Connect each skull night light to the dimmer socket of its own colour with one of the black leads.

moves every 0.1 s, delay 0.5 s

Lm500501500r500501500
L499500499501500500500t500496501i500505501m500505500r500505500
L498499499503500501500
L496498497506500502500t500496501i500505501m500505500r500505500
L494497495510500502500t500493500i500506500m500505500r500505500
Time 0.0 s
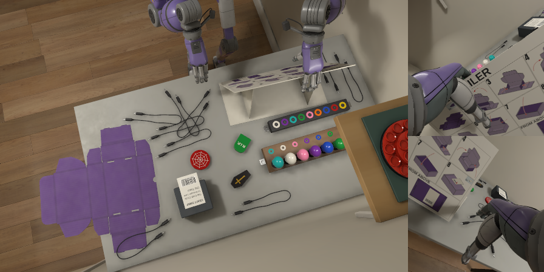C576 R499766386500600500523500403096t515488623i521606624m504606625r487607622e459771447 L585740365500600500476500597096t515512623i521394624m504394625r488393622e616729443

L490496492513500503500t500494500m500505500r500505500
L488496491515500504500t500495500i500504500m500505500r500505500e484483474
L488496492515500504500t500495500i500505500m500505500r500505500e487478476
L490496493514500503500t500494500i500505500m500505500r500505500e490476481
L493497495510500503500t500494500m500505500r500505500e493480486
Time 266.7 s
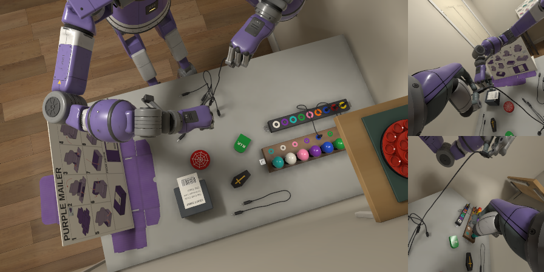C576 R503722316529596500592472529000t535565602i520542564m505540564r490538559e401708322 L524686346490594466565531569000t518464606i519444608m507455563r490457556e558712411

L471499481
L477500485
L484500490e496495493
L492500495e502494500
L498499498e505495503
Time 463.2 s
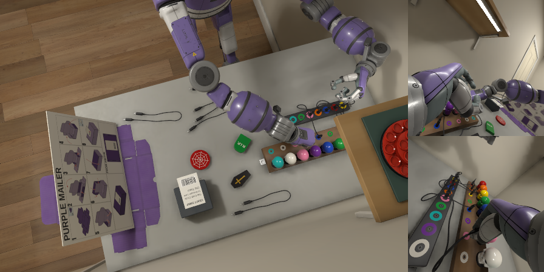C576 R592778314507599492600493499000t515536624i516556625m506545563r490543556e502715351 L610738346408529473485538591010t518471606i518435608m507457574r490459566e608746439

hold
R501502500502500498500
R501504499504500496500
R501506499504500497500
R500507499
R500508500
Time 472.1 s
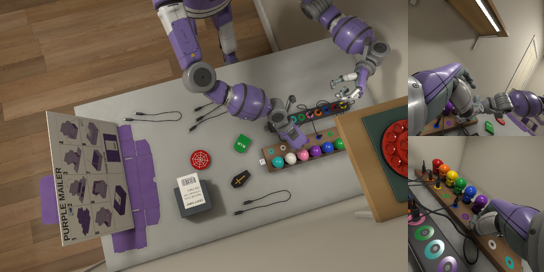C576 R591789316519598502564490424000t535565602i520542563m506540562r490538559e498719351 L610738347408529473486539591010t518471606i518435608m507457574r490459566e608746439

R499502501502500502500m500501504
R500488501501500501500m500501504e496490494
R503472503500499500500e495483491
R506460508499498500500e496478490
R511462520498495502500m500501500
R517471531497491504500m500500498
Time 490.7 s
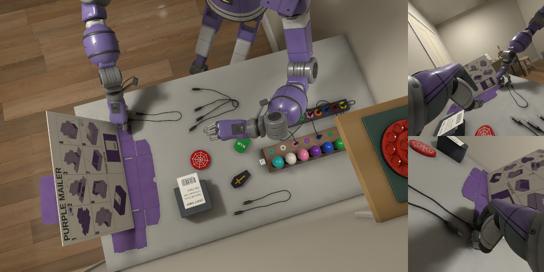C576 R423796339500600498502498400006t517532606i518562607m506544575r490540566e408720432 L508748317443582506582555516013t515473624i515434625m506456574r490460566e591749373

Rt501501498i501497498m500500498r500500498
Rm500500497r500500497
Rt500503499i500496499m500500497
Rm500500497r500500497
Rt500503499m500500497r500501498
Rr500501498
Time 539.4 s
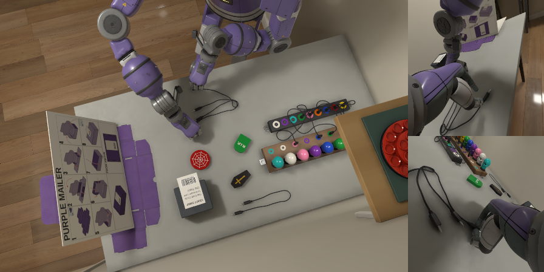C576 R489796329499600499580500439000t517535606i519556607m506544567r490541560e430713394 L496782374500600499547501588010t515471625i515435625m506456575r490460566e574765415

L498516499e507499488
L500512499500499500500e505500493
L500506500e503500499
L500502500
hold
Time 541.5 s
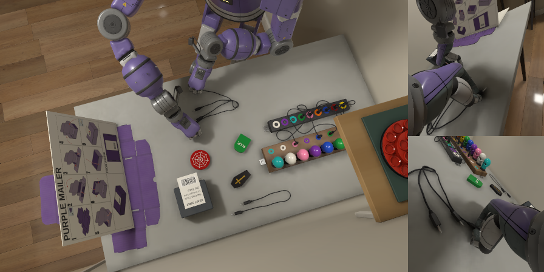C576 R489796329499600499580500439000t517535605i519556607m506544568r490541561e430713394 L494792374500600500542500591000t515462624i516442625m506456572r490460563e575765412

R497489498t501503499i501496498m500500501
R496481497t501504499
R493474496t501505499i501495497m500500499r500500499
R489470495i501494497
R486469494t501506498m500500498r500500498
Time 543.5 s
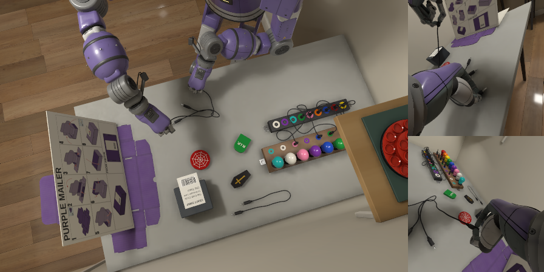C576 R465752320507599491578488438000t518536607i519555608m506545563r490543556e414696405 L494792374500600500542500591000t516462624i516443625m507456568r490459560e575765412

R489469492499501499500
R491467491
R492467492e503483495
R493467493e504482495
R493467493e505484495
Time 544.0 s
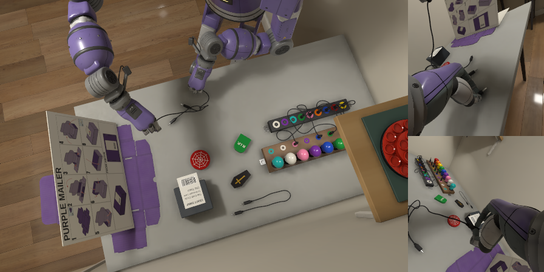C576 R457736316512598485577481439000t518536607i519555608m506545563r490544556e412691407 L494792374500600500542500591000t515462624i516443625m507456568r490459560e575764412

R492465493e507484492
R492467495e506485495
R492466496e507484493
R492467496e508484494 Li501506498
R492466496e509483493
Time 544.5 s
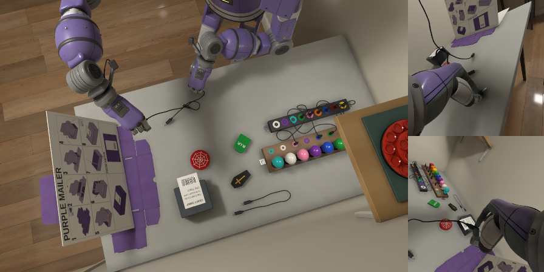C576 R452718312513598484576480438000t518536607i519555608m506545563r490544556e414683405 L494792374500600500542500591000t515461624i516443625m507456568r490459560e575765412

R492469497e509483493
R493473498
R494478498
R497488498
R498492499
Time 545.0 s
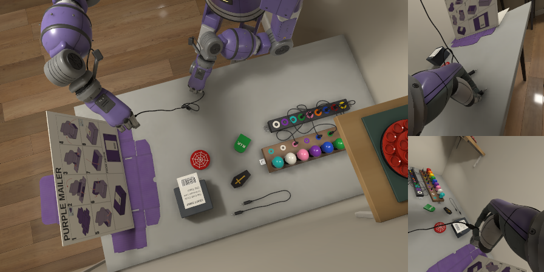C576 R448700310513598484576480438000t518536607i519555608m506545563r490544556e418675401 L494792374500600500542500591000t515461624i516443625m507456568r490459560e575764412

hold
hold
Lt502495499
hold
hold
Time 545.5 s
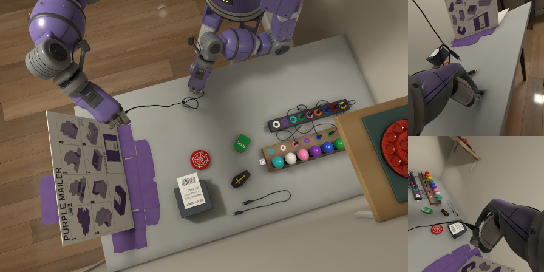C576 R445690309513598485576480438000t518536607i519555608m506545563r490544556e421670399 L494792374500600500542500591000t515461624i516443625m507456568r490459560e575765412

hold
hold
hold
hold
hold
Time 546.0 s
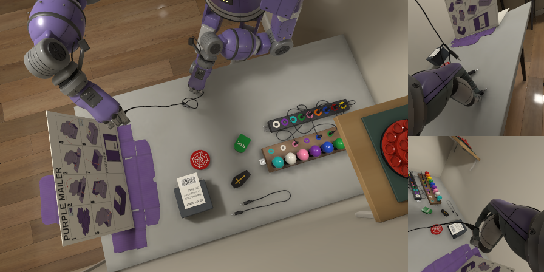C576 R445690309513598484576480438000t518536607i519555608m506545563r490544556e421670399 L494792374500600500542500591000t516461624i516443625m507456568r490459560e575765412

hold
hold
hold
hold
hold
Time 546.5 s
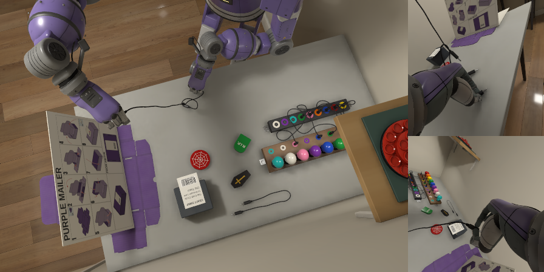C576 R445690309513598484576480438000t518536607i519555608m506545563r490544556e421670399 L494792374500600500542500591000t516461624i516443625m507456568r490459560e575765412

hold
hold
hold
hold
R500497500
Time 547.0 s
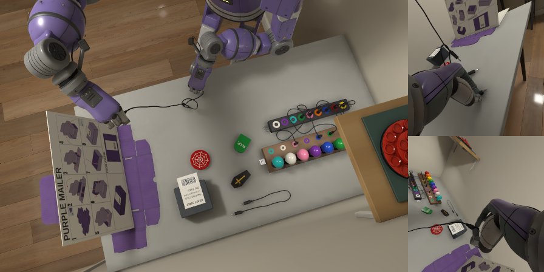C576 R445690309513598484576480438000t518536607i519555608m506545563r490544556e421670399 L494792374500600500542500591000t516461624i516443625m507456568r490459560e575765412

R499494500499500499500
R498488500498500497500
R497484500497500497500
R498479500497500496500
R498475500497500496500
R497474500497500496500
R497474500496500496500
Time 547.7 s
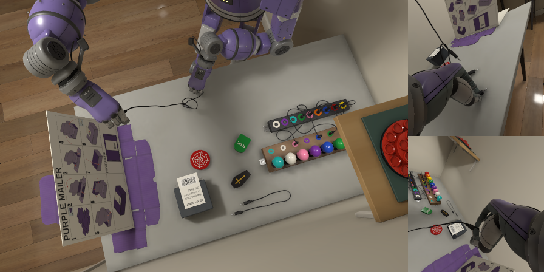C576 R445688309514598484576479438000t518536607i519555608m506545563r490544556e421669399 L494792374500600500542500591000t516461624i516443625m507456568r490459560e575765412

R497474500496500495500
R497474500497500495500
R497477499497500496500
R498481499497500497500
R499487500498500498500
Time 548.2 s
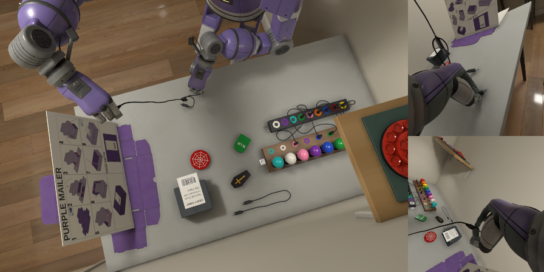C576 R444676309521595478574470440000t518536607i519555608m506545563r490544556e423666398 L494792374500600500542500591000t516461624i516443625m507456568r490459560e575765412

R499492500
R499497500500500499500
hold
hold
hold
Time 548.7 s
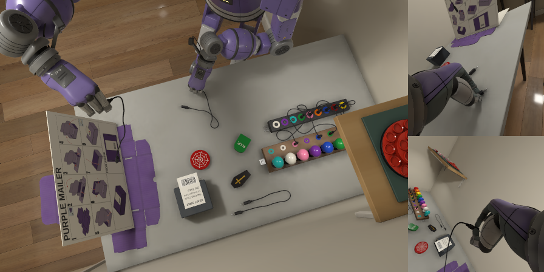C576 R443664309527592472572461442000t518536607i519555608m506545563r490544556e427661397 L494792374500600500542500591000t516461624i516443625m507456568r490459560e575765412

hold
hold
hold
hold
hold
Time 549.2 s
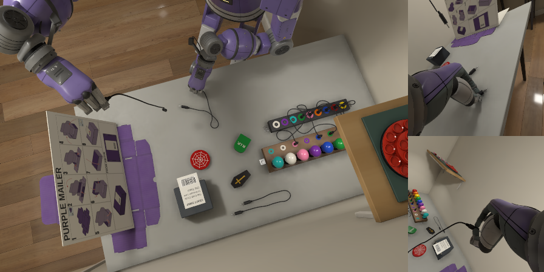C576 R443662309529592472571460442000t518536607i519555608m506545563r490544556e428661396 L494792374500600500542500591000t516461624i516443625m507456568r490459560e575765412

hold
hold
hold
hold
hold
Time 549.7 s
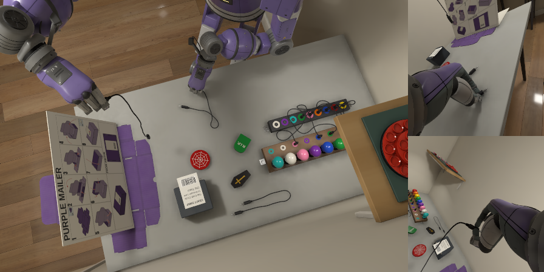C576 R443663309528592472571460442000t518536607i519555608m506545563r490544556e428661396 L494792374500600500542500591000t516461624i516443625m507456568r490459560e575765412

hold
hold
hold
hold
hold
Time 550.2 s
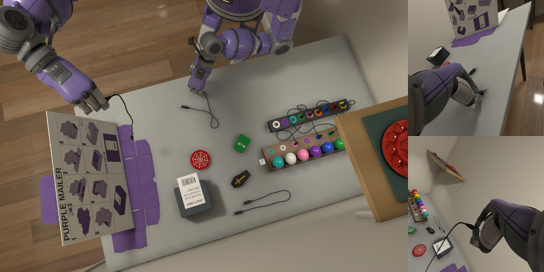C576 R443663309528592472571460442000t518536607i519555608m506545563r490544556e428661396 L494792374500600500542500591000t516461624i516443625m507456568r490459560e575765412

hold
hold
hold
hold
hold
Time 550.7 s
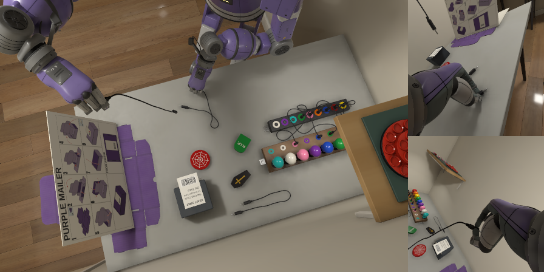C576 R443663309528592472571460442000t518536607i519555608m506545563r490544556e428661396 L494792374500600500542500591000t516461624i516443625m507456568r490459560e575765412

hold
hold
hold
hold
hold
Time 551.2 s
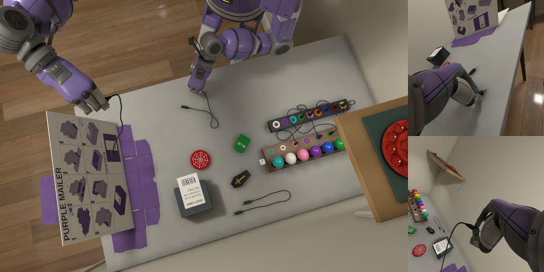C576 R443663309528592472571460442000t518536607i519555608m506545563r490544556e428661396 L494792374500600500542500591000t516461624i516443625m507456568r490459560e575765412

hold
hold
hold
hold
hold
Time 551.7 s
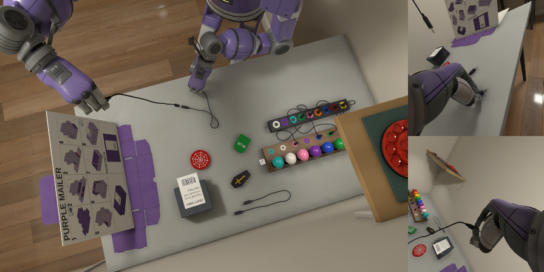C576 R443663309528592472571460442000t518536607i519555608m506545563r490544556e428661396 L494792374500600500542500591000t516461624i516443625m507456568r490459560e575765412

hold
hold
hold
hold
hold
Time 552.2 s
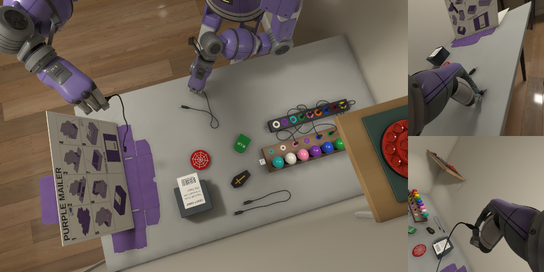C576 R443663309528592472571460442000t518536607i519555608m506545563r490544556e428661396 L494792374500600500542500591000t516461624i516443625m507456568r490459560e575765412

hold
Rt500509495i502490493
hold
hold
hold
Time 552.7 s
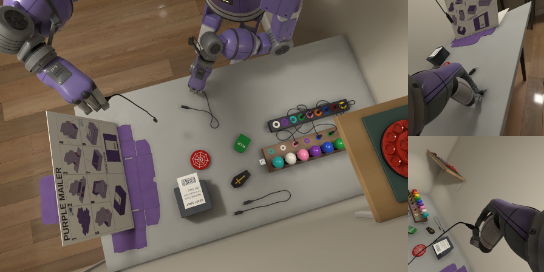C576 R443663309528592472571460442000t518536607i519555608m506545563r490544556e428661396 L494792374500600500542500591000t516461624i516443625m507456568r490459560e575765412

hold
Lt501497499i500503499
Lt500499500i500501500
Lt500501500i500499500
Lt500502500i500498500
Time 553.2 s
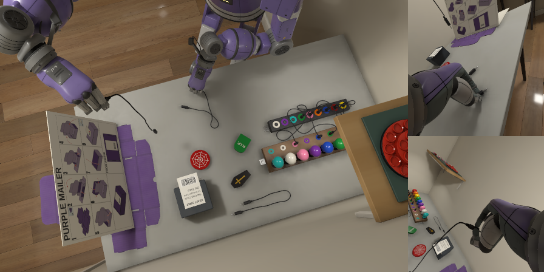C576 R443663309528592472571460442000t518535607i519555608m506545563r490544556e428661396 L494792374500600500542500591000t516461624i516443625m507456568r490459560e575765412

Lt500503500i500498500
Lt500503500i499497500
Lt500509500i499492500m500500502r500501502
Li499491500r500501504
Li500495500m500499503r500501505
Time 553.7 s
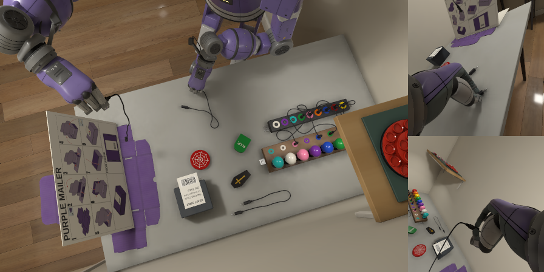C576 R443663309528592472571460442000t518535607i519555608m506545563r490544556e428661396 L494792374500600500542500591000t516462624i516442625m507456568r490459560e575765412

Li500499500m500500502
Lm500500502r500500502
Lm500500502r500500501
hold
L500499500m500500502
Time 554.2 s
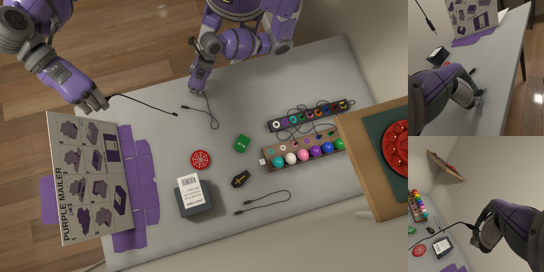C576 R443663309528592472571460442000t518535607i519555608m506545563r490544556e428661396 L494792374500600500542500591012t515471624i515433625m507456570r490460563e575765412

R501501500 L500497500
R503504501 L500492500
R507511502499501500500e483508510 L501485499m500501501
R513519504e476514518 L502478497
R519527506499501499500e475519518 L503474494501501500500
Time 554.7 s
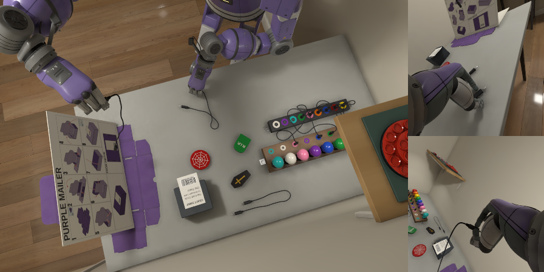C576 R443663309528592472571460442000t518535607i519555608m506545563r490544556e428661396 L494792374500600500542500591013t515473624i515433625m507456572r490460566e575765412

R522534507499501498500e476524519 L507475490502503501500
R526531508497502498500e478520520 L510474483502505503500
R526541507e484522513 L514482481504505502500
R527534508498501499500e488517511 L515481476503506503500
R526536507499501499500e491516509 L516485474504506503500
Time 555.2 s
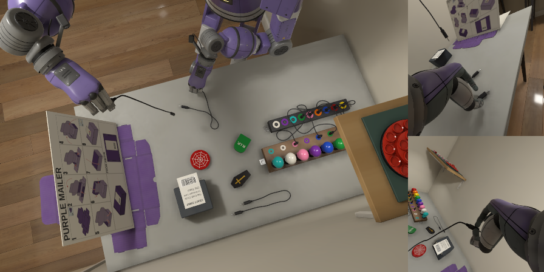C576 R447669310528592471571460441000t518535607i519555608m506545563r490544556e419667402 L495785373500600501543499591013t515473624i515433625m507457574r490460566e573765411

R526538507499502498500e492516508 L518487471504506503500
R526535507e494513507 L519488470504506504500
R525536508499501499500e496512504 L520489469504506504500
R525536508498501499500e497511503 L521489467504506504500
R525536507498502499500e498508502 L521490467504506503500
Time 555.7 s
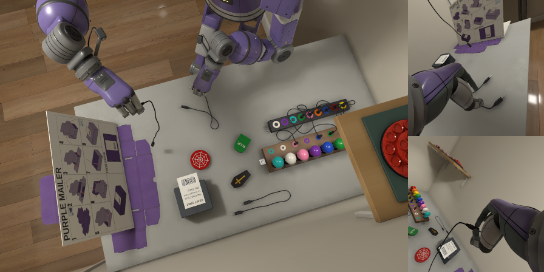C576 R461687313529590467568457441000t518535607i519555608m506545563r490544556e411677410 L501773363496600506551497586012t515473624i515433625m507457574r490460566e577763400

R525536507499502499500e500506499 L521491466504507503500
R525534507499501499500e503503495 L522491465504507504500
R526535507499501499500 L523491464505507504500
R524534506498502499500 L522492466505506504500
R523533507e505510492 L521492466504506504500
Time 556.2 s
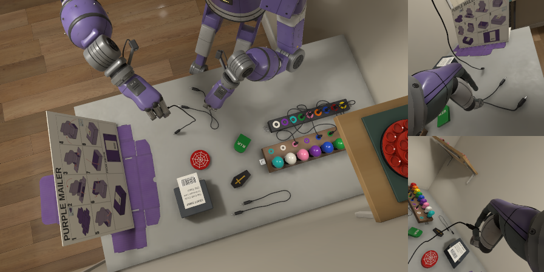C576 R474707317530588464565454440000t518535607i519555608m506545563r490544556e409683412 L511767347490598515560494579012t515473624i515433625m507457574r490460566e585759389

R524532508499501499500e504535494 L521492467504506504500
R524534507499501499500e505551496 L522491465504506504500
R523534506498502499500e509555498 L522491465504507504500
R523532506498502499500 L522491465504507503500
R523533506498502499500 L522490465504507503500
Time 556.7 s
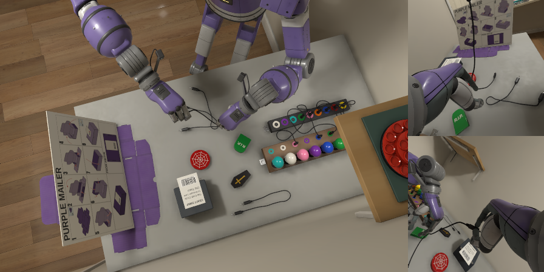C576 R487725320530587461563451439000t518535607i519555608m506545563r490544556e411684409 L522762329486596524570492571012t515473624i515433625m507457574r490460566e591752378

R523534506498502499500 L522491466504507504500
R523533506498502499500 L520490468504507504500
R521530506 L518491472504506503500
R516523505499501499500 L513492479503505502500
R511516503499501499500 L508494486502503502500
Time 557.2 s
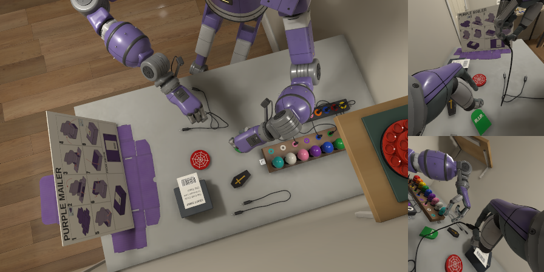C576 R500743324531586458560449439000t518535607i519555608m506545563r490544556e416711408 L534757311483593534579492560012t515473624i515433625m507457574r490460566e592742365

R506509502 L504496493
R503503501
L501500500
L500501500500500500500
hold
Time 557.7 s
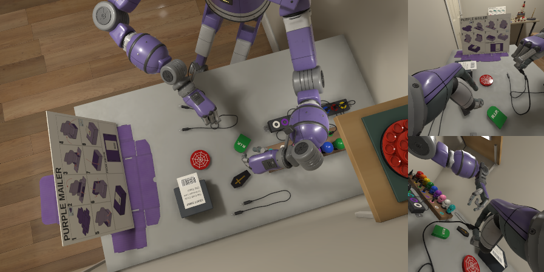C576 R511758327531584456557446438000t518535607i519555608m506545563r490544556e425729410 L542752296482589543586494550012t515473624i515433625m507457574r490460566e588731353

hold
L500500500
hold
hold
R499500500500501499500 L499499502498502501500
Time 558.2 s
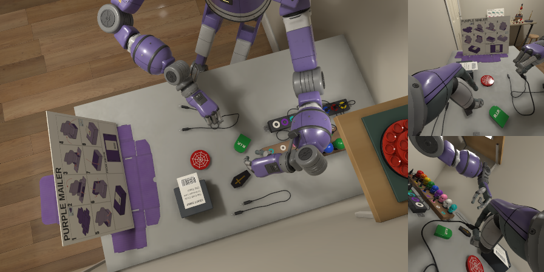C576 R512759327531584455557446438000t518535607i519555608m506545563r490544556e425730411 L543752295481588543586494550012t515473624i515433625m507457574r490460566e588730353

R499500501500502496500 L497498506495504503500
R498499502501503493500 L494496511491507505500
R498498503502504490500 L492494516487510507500
R498498503502506487500 L490492522483514510500
R497499503502507485500 L488491527481516512500
R497498503503507485500 L488490529480516512500
R497498503503507484500 L488489529480515512500e501520522
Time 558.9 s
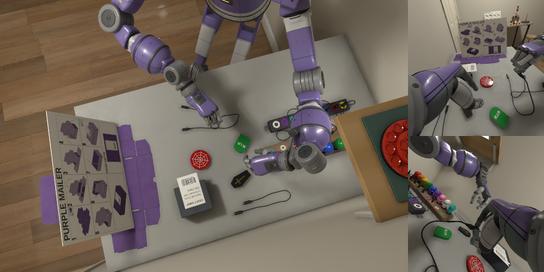C576 R512759327534582455553443437000t518535607i519555608m506545563r490544556e426732413 L542751298480590538589501545012t515473624i515433625m507457574r490460566e589733355

R497498503502507484500 L488489530481515511500e498519521
R496499504502507484500 L488489530481516511500
R496498504503507484500 L488489530481516512500
R497499504503507484500 L488490529481516512500
R497499504503508484500 L487491529480516512500
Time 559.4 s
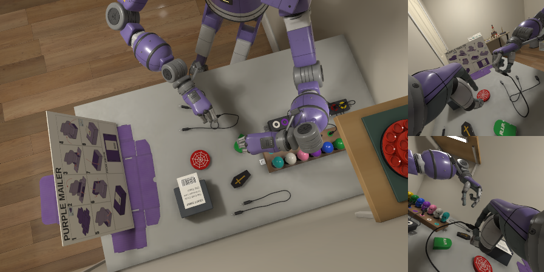C576 R511757329550573454528436429000t518535607i519555608m506545563r490544556e429743423 L535746310468594512594530514012t515473624i515433625m507457574r490460566e592743366

R497498504503508483500 L487492527480516511500
R497498504503509481500 L486495526480517512500
R497498504503509480500 L485498523480516512500
R497499504503509481500 L483502516484513510500
R497499504503508483500 L483506510488510507500
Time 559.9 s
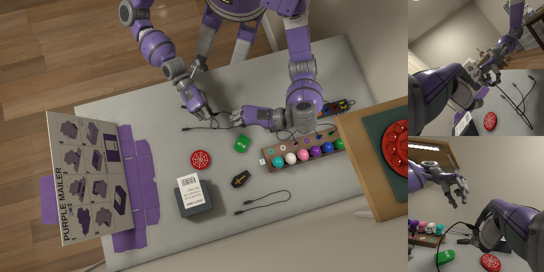C576 R509756331563559450499435424000t518535607i519555608m506545563r490544556e438753435 L528740325449585490584547473012t515473624i515433625m507457574r490460566e591751377

R498499503502506487500 L486509503493506504500
R499500502501504492500 L490509500
R499500501500502496500 L494505499
hold
Rt501510495i502491495
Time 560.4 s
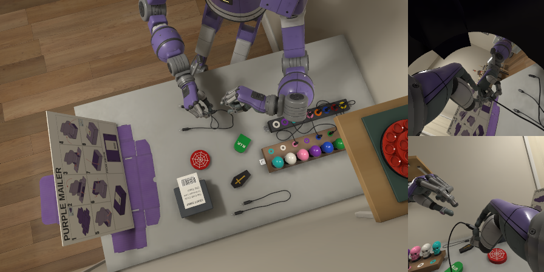C576 R508754333572539442467446423000t518535607i519555608m506545563r490544556e454762447 L519739335430569481563547439012t515473624i515433625m507457574r490460566e586756383

hold
hold
hold
hold
hold
